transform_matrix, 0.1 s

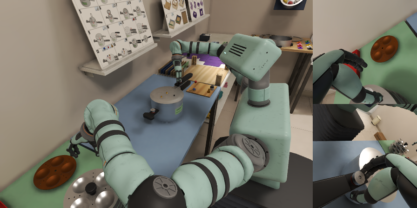R 523 -338 171, 0 1 -100, -41 91 1, 38, tips 13 14 105, 20 65 105, 6 64 105. L 542 383 217, 0 0 -100, -91 -41 0, 59, tips 12 -4 104, 18 -75 105, 3 -76 105. Base. Camera 113 611 685, 44 -70 -56, -87 -49 -5
right matrix: -0.912 -0.411 -0.001 0.523 -0.411 0.912 0.008 -0.338 -0.002 0.008 -1.000 0.171; gripper: 0.038; thumb: 0.013 0.014 0.105; index: 0.020 0.065 0.105; middle: 0.006 0.064 0.105
left matrix: 0.414 -0.910 0.000 0.542 -0.910 -0.414 0.003 0.383 -0.003 -0.001 -1.000 0.217; gripper: 0.059; thumb: 0.012 -0.004 0.104; index: 0.018 -0.075 0.105; middle: 0.003 -0.076 0.105
base: 0.000 0.000 0.000

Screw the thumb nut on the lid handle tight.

right matrix: -0.675 -0.738 -0.002 0.522 -0.738 0.675 0.004 -0.336 -0.002 0.005 -1.000 0.170; gripper: 0.037; thumb: 0.013 0.015 0.105
left matrix: 0.414 -0.910 -0.001 0.543 -0.910 -0.414 0.002 0.384 -0.002 0.000 -1.000 0.217; thumb: 0.012 -0.003 0.104; index: 0.018 -0.076 0.105
